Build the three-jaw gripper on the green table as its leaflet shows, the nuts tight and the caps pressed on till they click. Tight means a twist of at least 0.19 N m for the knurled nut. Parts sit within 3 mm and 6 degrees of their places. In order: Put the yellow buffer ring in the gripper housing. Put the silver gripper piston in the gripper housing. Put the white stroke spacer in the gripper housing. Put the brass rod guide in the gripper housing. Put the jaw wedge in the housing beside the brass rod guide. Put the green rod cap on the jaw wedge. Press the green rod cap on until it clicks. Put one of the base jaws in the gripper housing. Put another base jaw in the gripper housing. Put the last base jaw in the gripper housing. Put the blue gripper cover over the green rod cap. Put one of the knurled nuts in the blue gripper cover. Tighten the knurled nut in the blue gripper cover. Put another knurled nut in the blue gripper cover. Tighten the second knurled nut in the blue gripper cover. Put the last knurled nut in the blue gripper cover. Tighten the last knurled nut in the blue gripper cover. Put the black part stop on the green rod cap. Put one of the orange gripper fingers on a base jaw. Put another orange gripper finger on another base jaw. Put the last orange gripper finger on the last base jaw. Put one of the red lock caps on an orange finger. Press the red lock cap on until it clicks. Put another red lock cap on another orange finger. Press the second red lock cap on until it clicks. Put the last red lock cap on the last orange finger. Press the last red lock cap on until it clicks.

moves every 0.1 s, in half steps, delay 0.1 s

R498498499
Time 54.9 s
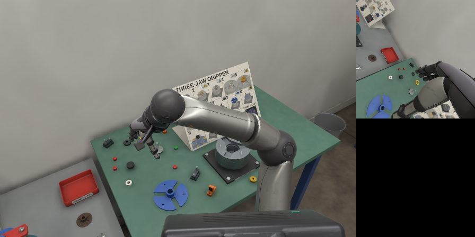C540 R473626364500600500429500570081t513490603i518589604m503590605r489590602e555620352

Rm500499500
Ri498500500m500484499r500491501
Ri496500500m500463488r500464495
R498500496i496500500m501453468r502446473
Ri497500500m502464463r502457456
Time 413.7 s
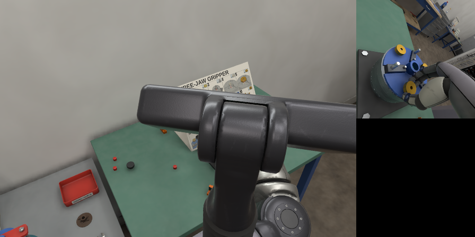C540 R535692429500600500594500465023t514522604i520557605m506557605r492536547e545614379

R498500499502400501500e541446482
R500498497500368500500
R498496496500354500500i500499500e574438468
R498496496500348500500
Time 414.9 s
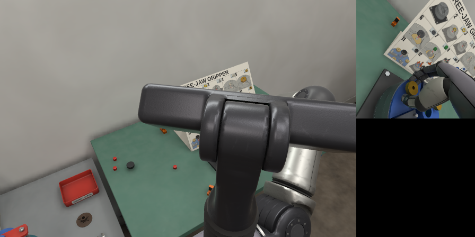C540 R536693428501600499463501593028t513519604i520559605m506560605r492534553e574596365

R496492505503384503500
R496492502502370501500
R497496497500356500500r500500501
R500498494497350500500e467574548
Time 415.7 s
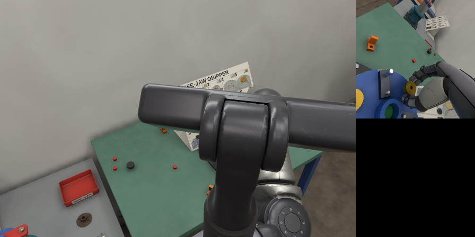C540 R536693430501600501407501462028t513519604i520559605m506560605r492534555e549610378

R494498495497390500500t500504500i500495500m499495500
R497498495497436500500m500495500
R500498494499480502500t500503500i500495500m500495500
R500498494500508500500t500499500i499499500m501500500
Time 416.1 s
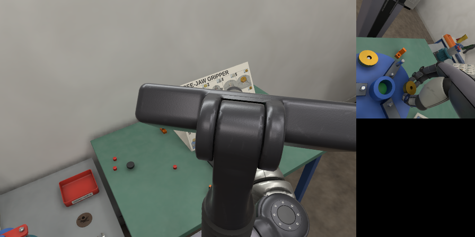C540 R535693429500600500436500423022t513521604i520556606m505555605r492534555e543622381

R498498496500552500500t500506499i499497499m500498499
R500498497500596500500t501513497i499494498m500495498r500500498
R500498497502632501500t502518495i499492498m499493497
R498496496502646501500t502511497i499495498m500496498r500500497
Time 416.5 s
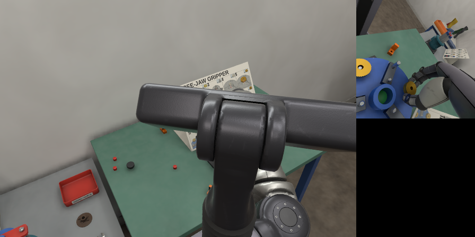C540 R535693429500600500410500457019t512522604i520554605m505554605r492534554e546612379

R497496495500652500500t503512496i499494498m500496498
R497496495499652502500t503514496m500495498r500500498
R498496496499652502500t503517495i499494498r500500498
R498496496500650500500r500500498
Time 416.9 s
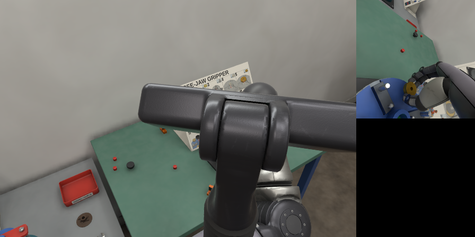C540 R535693429499600500409499542019t511522604i520553605m505553604r492534551e547596372

R498496496500636500500t504517495r500500498e511442459
R498496493498620499500r500500498e472460468
R495498493497608500500r500501498e406480476
R494498495498614499500e340498473
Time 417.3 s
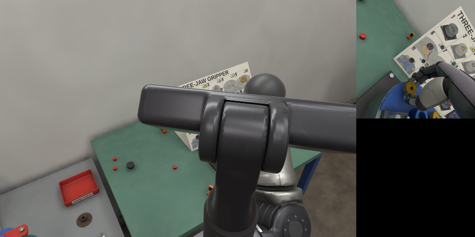C540 R536693429499600500461500592018t511524603i520555605m505555605r492534549e542588366

R494496498500628497500t505514496i498492498m500493497e318518465
R494496498501642498500
R494496498503648500500r499501499
R493498499503650500500
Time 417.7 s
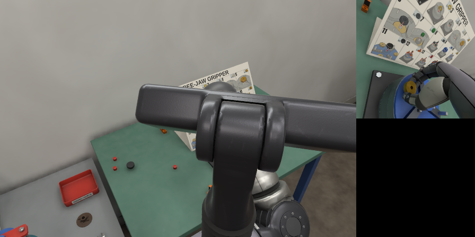C540 R536693429500600499536501593019t514523604i520556605m505554604r492535548e515592360

R492498501503650500500e423566493
R492498501501650498500
R492498501501650498500
R494498500501652498500
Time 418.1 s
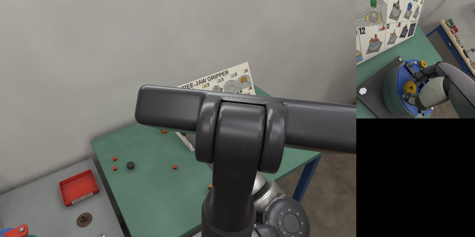C540 R536693429500600500595500532019t514523604i520555605m505554604r491536547e505603361

R494498500500648500500t501515496i499492498m499494498r500501500
R494496500500612500500
hold
R496496499500524500500
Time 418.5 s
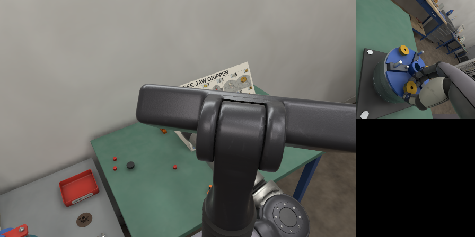C540 R535693429500600500594500465018t512524604i520555605m504554605r491537547e510615369

hold
Rt503510497i499493498m500495498
R498498499
Rt501506499i499495499m500497499
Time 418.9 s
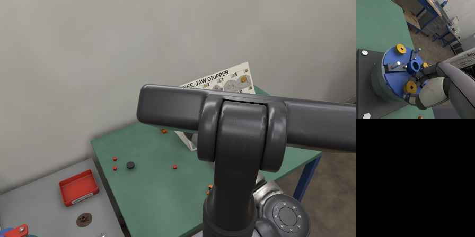C540 R535693429500600500593500462019t513524604i520556606m504555605r491537547e510615369

Rt500501500i500499500m500499500
R498498499500496500500t500499500i500501500m500501500
R498498499500492500500t500498500i500502500m500502500
R498498499500472500500t500497500i500503500m500503500
R498498499500430500500
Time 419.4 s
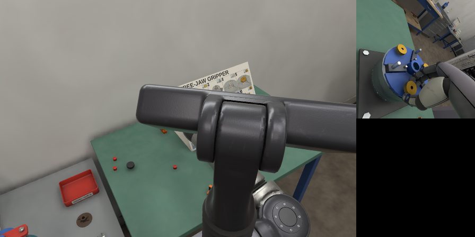C540 R535693429500600500594500467024t512521604i520558606m504557605r491537547e510615369

R498496499501390498500t500499500e466434450
R498496496501364498500
R498496493501354498500i500501500r500500501
R500496494500350500500m500502500r500499501
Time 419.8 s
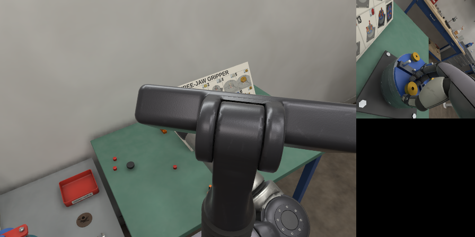C540 R535693429500600500594500534026t512520604i520560606m504558605r491537547e505603361

R498498496500366500500t500504500i500493499m501500500r501497508
R495498496502408501500
R495498496502454501500t500499500m501500500
R497498497502490501500t500501500i499499500m500499500
